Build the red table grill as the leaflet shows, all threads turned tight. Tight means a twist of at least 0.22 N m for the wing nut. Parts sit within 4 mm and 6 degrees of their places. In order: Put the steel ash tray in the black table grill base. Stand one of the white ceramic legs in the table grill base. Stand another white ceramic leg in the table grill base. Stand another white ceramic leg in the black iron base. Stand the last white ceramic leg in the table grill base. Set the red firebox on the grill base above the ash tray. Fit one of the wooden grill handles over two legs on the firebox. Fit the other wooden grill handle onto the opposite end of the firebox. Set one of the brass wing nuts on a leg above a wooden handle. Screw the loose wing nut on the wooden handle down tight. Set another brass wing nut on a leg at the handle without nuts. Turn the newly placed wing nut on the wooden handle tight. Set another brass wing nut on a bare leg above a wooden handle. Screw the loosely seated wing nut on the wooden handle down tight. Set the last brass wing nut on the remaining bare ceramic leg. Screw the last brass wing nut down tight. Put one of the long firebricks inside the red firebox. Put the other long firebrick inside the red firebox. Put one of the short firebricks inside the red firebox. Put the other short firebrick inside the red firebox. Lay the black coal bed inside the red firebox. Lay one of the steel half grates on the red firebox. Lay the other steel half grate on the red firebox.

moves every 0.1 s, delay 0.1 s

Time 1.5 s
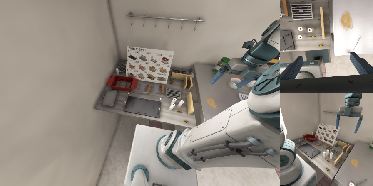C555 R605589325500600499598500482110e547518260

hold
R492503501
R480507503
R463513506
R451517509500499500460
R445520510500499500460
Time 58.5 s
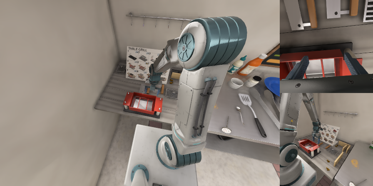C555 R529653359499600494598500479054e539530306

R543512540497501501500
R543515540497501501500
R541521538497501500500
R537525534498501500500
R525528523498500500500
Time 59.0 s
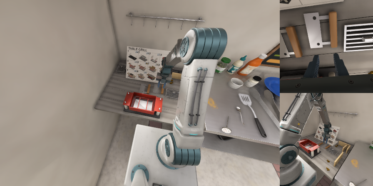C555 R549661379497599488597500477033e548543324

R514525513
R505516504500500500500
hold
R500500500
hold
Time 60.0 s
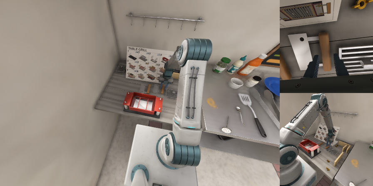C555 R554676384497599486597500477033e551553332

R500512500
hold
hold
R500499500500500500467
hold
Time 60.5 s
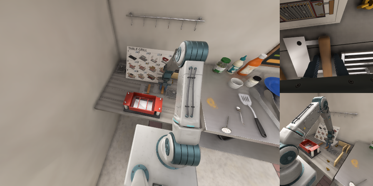C555 R554679384497599487598500478021e551555334

hold
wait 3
R500488500
R500475499
R500459495
R500450490
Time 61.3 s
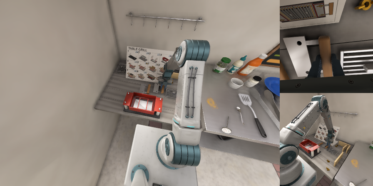C555 R554673384497599487598500478021e550550330

R499448481
R498452472
R498460462
R498467456
R497477450499499500500
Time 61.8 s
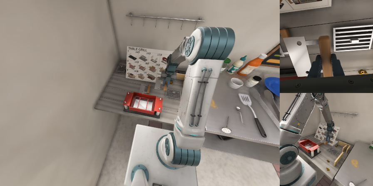C555 R554650371497599487598500478021e549533310

R496485446
R496491445
R497493444
R497497445
R497500448
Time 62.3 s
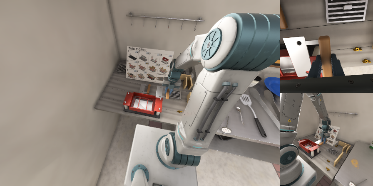C555 R552644344498599487598499479021e547523289

R498505460
R499508474
R499507488
R499503496
hold
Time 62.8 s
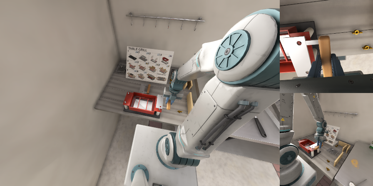C555 R552647329498599486598499479021e547521282

R500499500500499501500
hold
hold
hold
R499504499501500500500
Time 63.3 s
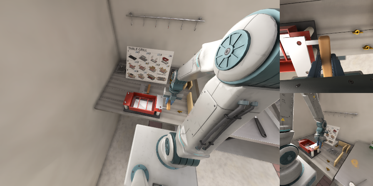C555 R552647329497599486598500480021e547521282

R499507499
R499509499
R500508500
R500510500
R500511500
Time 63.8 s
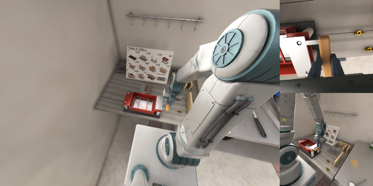C555 R551651329497599487598500480021e547522286

R500511500
R500508500
R500504500
R500501500
hold
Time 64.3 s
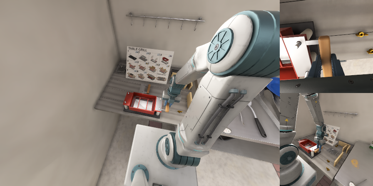C555 R551655329497599487598500480021e547523289

hold
R500500499500499500513
hold
R500500500
hold
hold
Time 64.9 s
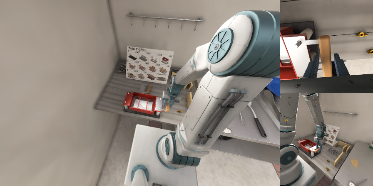C555 R551655329497599487598500481034e547523289

hold
R500488500
R499476502500500500506
R492469515501500500500
R484474530502501500500
R477487544502501499500
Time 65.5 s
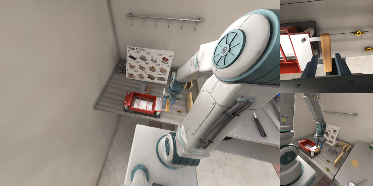C555 R549646333497599488598500480040e546521284

R475500549503500499500
R474510550503500499500
R474515550504501500500
R474518549504501500500
R475520549504500500500
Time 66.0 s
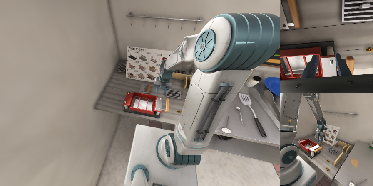C555 R537648356499600493598500479040e542528301

R476522548504500499500
R476525547
R478530543503501500500
R481533537503501500500
R488531525503500500500
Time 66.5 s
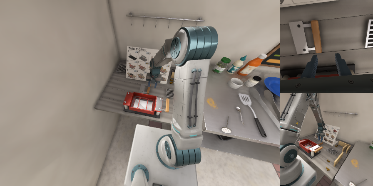C555 R525661379500600498598500478040e536541321

R493525513
R499515505502500500500
hold
hold
hold
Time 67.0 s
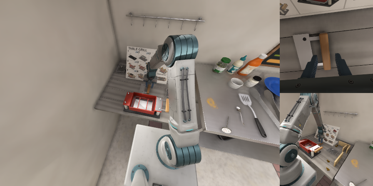C555 R522669385500600500598500478040e534546326

R500500500
R500507500
R499518501500499500500
R499525501500498500500
R499525501
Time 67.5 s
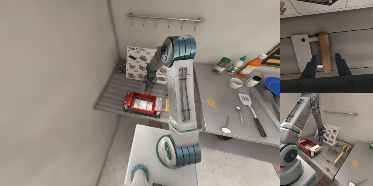C555 R522675385500600500598500480040e533549329

R500517500
R500508500
hold
hold
R500500500500500500460
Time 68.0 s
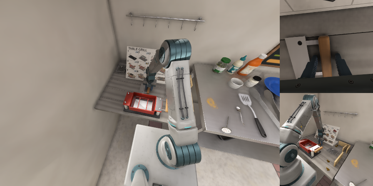C555 R522680385500600500598500480040e533552331

hold
hold
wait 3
R500487500500496500500
R500474500500490500500
R499460499500479500500
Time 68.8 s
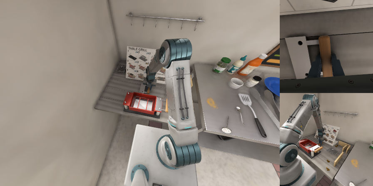C555 R522675385500600500599500486021e534549329

R498455498500470500500
R496454498500466500500
R494456497500465500500
R492459495500465501500
R490461494500465501500
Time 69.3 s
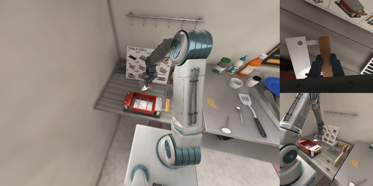C555 R519654383500600500591500541021e540539319

R488464492500465500500
R485467491500465500500
R481471489500465500500
R478474487500465500500
R475479484500465500500
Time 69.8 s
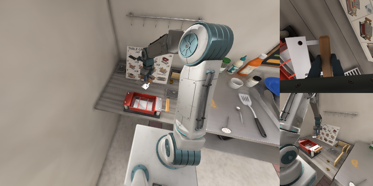C555 R511638379500600500551499586021e542533310

R472484482500465501500
R471490482500465501500
R470495482500465500500
R469500481500465500500
R469503480500465500500
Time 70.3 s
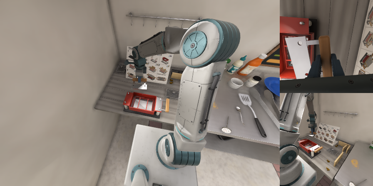C555 R497634370500600501492499600021e541531307

R469506480499465501500
R469507481499465500500
R468509480499465500500
R468509480500465500500
R468510479500465501500
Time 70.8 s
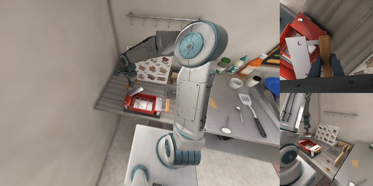C555 R481638360500600500436500577021e538533310

R467511479500465501500
R466513478500465500500
R466515479500467500500
R473516483500473500500
R482515488500481500500
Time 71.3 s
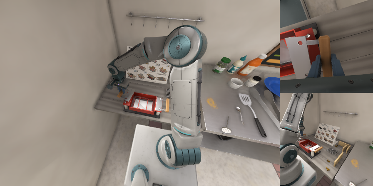C555 R465645350500600500405500530021e532538317

R492509494500490500500
R497503498
hold
R501499500500500500500
hold
hold
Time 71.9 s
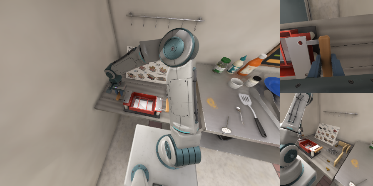C555 R463648348500600500402500521021e530540318

R500504501500500499500
R500509501500499499500
R500512501
R501512500
R501513500
R500513500
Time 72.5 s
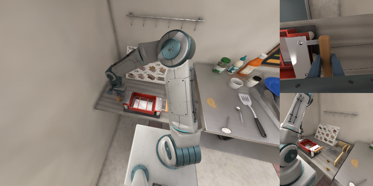C555 R463652349500600500402500520021e528543321

R500508500
hold
hold
R500499500500500500500
hold
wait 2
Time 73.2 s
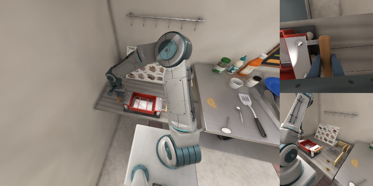C555 R463655349501600500402501520021e528543322

R501500500500500500513
R501501500
R501502500
R500502500
hold
hold
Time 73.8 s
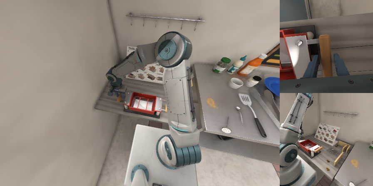C555 R463655349501600500402501520034e528544322

R501487500500501501500
R505474502500503501500
R522469509499509500500
R540475517498516500500
R553485523498522501500
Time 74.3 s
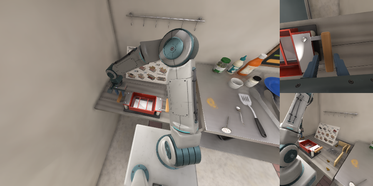C555 R468646351500600499404501528034e535538317

R556493525498524501494
R555501526498525501500
R553507528497525501500
R553512528497526502500
R553514528498527502500
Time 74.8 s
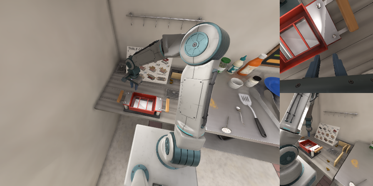C555 R495645364497600495424501565028e548536315

R553516526499528502500
R554515524499529502500
R555514522499529502500
R557512520499529502500
R558511519499528503500
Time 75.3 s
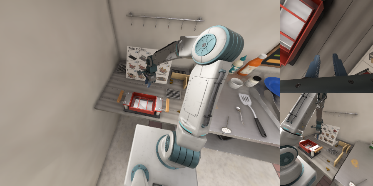C555 R522653376491599496464500593028e559539317

R558509518499528503500
R558509519500528503500
R557510521500528502500
R555511524501527502500
R554513527501527503500
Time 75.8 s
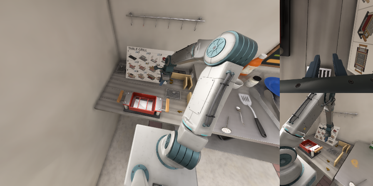C555 R550658386485599501512501599028e572544319

R552514530501526503500
R549515534501525502500
R543517540501523502500
R536518543501521501500
R526516538501517501500
